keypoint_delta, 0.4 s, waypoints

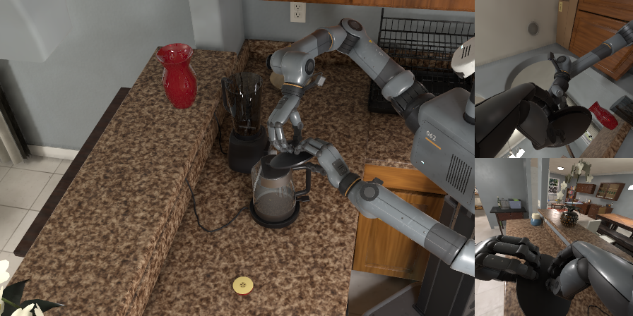R 76 1047 1139, 27 87 -41, -84 0 -54, 10, tips 17 37 123, 25 62 124, 6 65 124, -14 59 120. L 115 1053 1099, -67 43 60, 23 90 -38, 38, tips 17 -20 124, 26 -74 125, 6 -74 125, -15 -75 121. Camera 1540, -5 69 72, 100 7 0

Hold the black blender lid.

R500500500491500495508500506t500512496i499492497m500492497r500500500 L500501500496486506503510496t500494500i500508500m500508500r500508500
